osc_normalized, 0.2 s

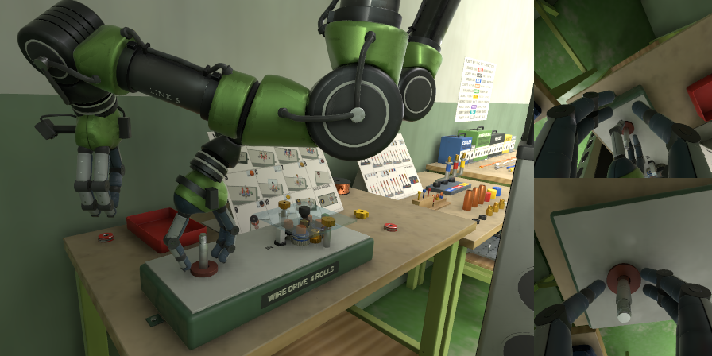R 343 258 86, 1 -1 -100, -26 -96 1, 46, tips 0 -31 146, 12 30 147, -12 32 147. L 433 370 192, 0 0 -100, 67 -74 0, 22, tips 0 20 146, 12 -19 146, -12 -20 147. Base. Camera -65 609 360, 59 -77 -24, -79 -62 3

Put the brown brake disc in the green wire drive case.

[0.000, -0.006, 0.169, -0.001, 0.016, 0.000, -0.10, 0.000, -0.085, 0.000, 0.000, 0.081, 0.000, 0.000, 0.080, 0.000, 0.000, 0.000, 0.000, 0.000, 0.000, 0.000, 0.66, 0.000, 0.000, 0.000, 0.000, 0.000, 0.000, 0.000, 0.000, 0.000, 0.000, 0.000, 0.000]
